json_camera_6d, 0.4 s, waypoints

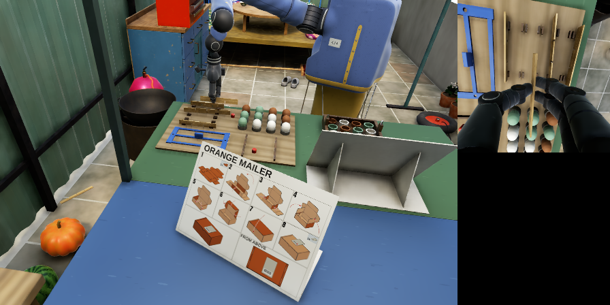R -70 -260 1475, -3 76 65, 13 -64 76, 0, tips 0 -12 175, 15 9 177, -15 9 177. Base. Camera 1604, 3 -81 -59
{"arm": {"position": [-0.070, -0.260, 1.475], "rotation": [-0.991, -0.104, 0.080, 0.128, -0.639, 0.758], "gripper": 0.000, "thumb": [0.000, -0.012, 0.175], "index": [0.015, 0.009, 0.177], "middle": [-0.015, 0.009, 0.177]}, "base": [0.000, 0.000, 0.000]}

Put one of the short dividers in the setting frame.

{"arm": {"position": [0.082, -0.240, 1.456], "rotation": [-0.991, -0.102, 0.092, 0.136, -0.641, 0.755], "gripper": 0.000, "thumb": [0.000, 0.005, 0.168], "index": [0.015, -0.002, 0.172], "middle": [-0.015, -0.003, 0.172]}, "base": [0.000, 0.000, 0.000]}
